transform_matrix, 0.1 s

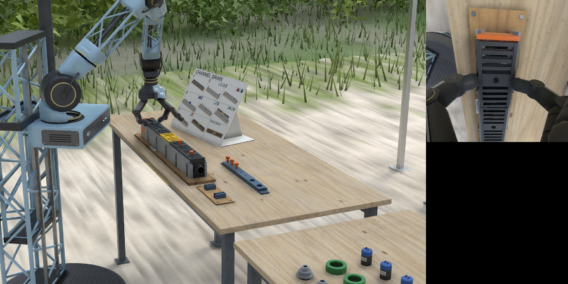R 281 512 87, 2 2 -100, 86 52 2, 50, tips 0 -40 163, 30 122 158, 0 33 160, -30 123 159. Base. Camera 990 -2409 925, -14 94 -30, 99 15 0
matrix: -0.518 0.855 0.017 0.281 0.855 0.518 0.018 0.512 0.007 0.024 -1.000 0.087; gripper: 0.050; thumb: 0.000 -0.040 0.163; index: 0.030 0.122 0.158; middle: 0.000 0.033 0.160; ring: -0.030 0.123 0.159
base: 0.000 0.000 0.000

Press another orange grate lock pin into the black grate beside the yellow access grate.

matrix: -0.518 0.855 0.013 0.281 0.855 0.518 0.015 0.512 0.007 0.019 -1.000 0.085; gripper: 0.035; thumb: 0.000 -0.034 0.161; index: 0.030 0.122 0.159; middle: 0.000 0.029 0.160; ring: -0.030 0.122 0.159
